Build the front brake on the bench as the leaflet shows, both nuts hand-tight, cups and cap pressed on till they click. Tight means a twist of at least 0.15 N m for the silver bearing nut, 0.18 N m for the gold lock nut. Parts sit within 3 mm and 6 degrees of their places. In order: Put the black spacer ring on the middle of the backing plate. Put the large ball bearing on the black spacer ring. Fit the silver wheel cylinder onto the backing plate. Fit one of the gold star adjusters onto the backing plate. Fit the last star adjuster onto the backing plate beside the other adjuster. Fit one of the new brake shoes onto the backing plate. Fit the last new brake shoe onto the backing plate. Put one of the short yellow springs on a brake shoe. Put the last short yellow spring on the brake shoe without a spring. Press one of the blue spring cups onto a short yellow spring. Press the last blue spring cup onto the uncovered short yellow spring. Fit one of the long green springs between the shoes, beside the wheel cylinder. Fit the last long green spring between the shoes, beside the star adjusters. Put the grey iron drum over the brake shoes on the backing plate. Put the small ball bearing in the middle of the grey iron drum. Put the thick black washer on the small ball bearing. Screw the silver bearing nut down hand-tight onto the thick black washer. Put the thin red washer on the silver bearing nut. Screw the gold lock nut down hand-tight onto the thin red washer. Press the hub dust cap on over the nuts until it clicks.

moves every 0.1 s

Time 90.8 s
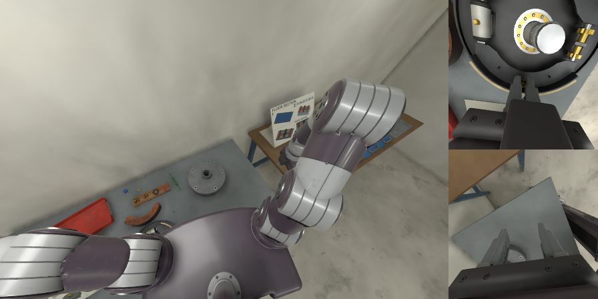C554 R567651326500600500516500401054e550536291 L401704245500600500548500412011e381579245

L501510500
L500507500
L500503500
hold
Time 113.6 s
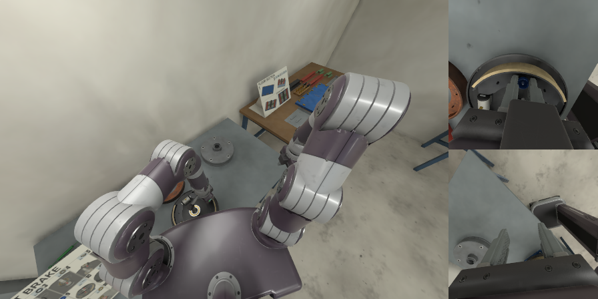C554 R567650326500600500516500401054e550534291 L476703310502600504568501427021e469577295

hold
hold
L500500499
L499498499
L499497499
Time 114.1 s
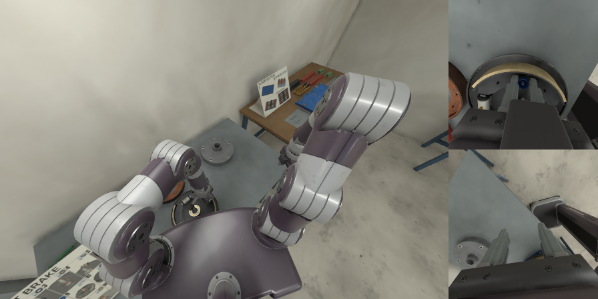C554 R567650326500600500516500401054e550534291 L476703310502600503568501427021e468577295

hold
hold
L500497499500500500514
L500497499500500500507
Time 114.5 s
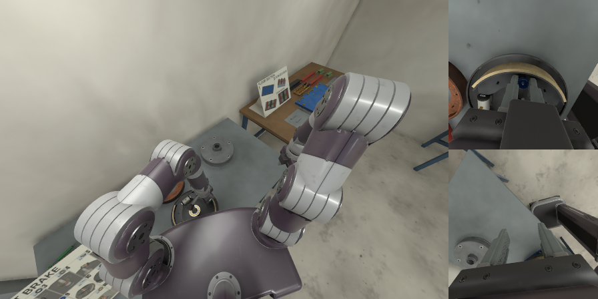C554 R567650326500600500516500401054e550534291 L476703310502600503568501427021e469577295

hold
L499499498
hold
L499495499
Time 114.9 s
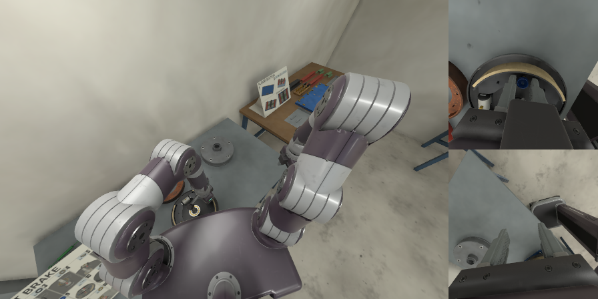C554 R567650326500600500516500401054e550534291 L476702310502600503568501427028e468576295

L499489499
Re501500500 L499478499e499479499
Re500500499 L499468499e499469498
Re500500498 L499457499e497459494
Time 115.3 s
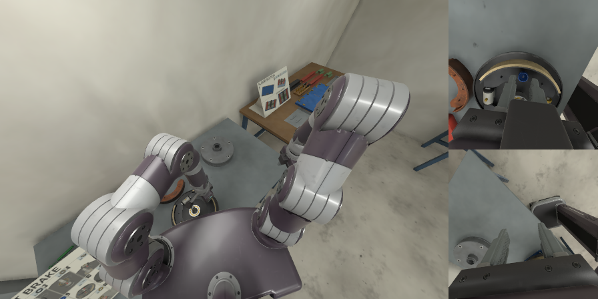C554 R567650326500600500516500401054e550535291 L476696310502600504568501427028e468568294

Re499501498 L499450498e494455485
L499447498
L499451498
L499468499
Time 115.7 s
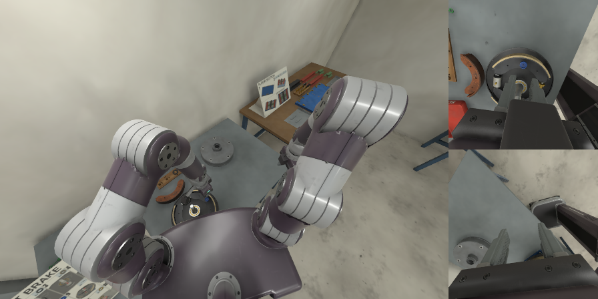C554 R567651326500600500516500401054e550535291 L476673310503600504568501427028e464551285

L499487499
hold
hold
hold
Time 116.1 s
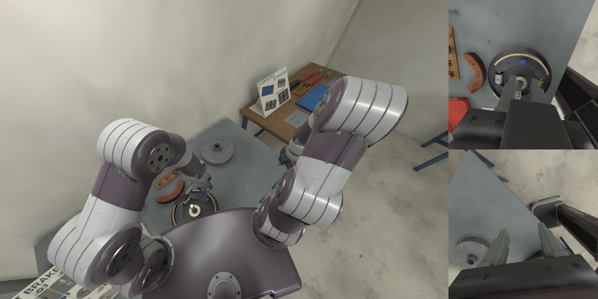C554 R567651326500600500516500401054e550535291 L476670310502600503568501427028e463548283

hold
hold
L498500499
hold
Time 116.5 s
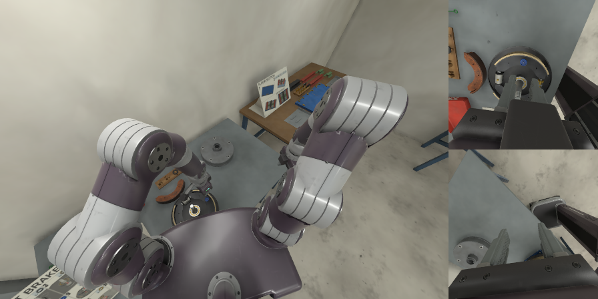C554 R567651326500600500516500401054e550535291 L476670310502600503568501427028e463549283

hold
hold
B498504500
B492514499
B486525498
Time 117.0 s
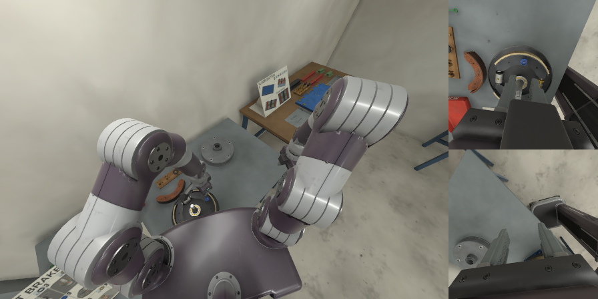C554 R566651325500600499516499401054e548535289 L475671310502600503568501427028e461549281

B484529497
B487522498
hold
hold
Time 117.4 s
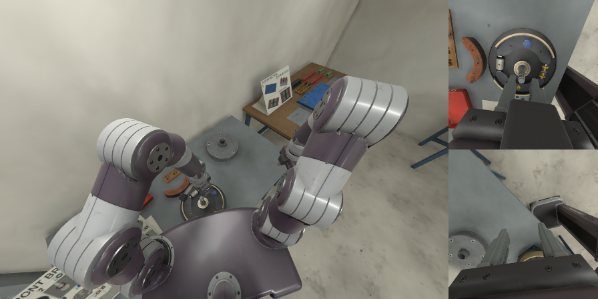C553 R568650327501600500517500401054e552535293 L477670311503600504568501427028e466549285

hold
hold
hold
hold
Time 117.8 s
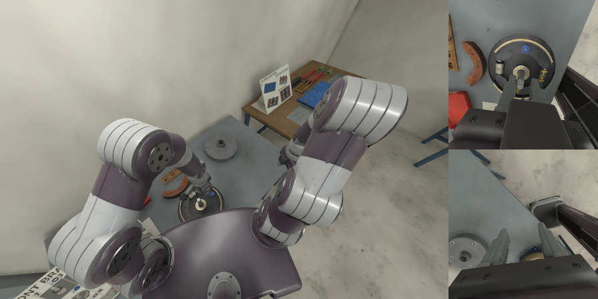C554 R567651326500600499516500401054e548535289 L475671310502600503568501427028e462549282

hold
hold
hold
hold
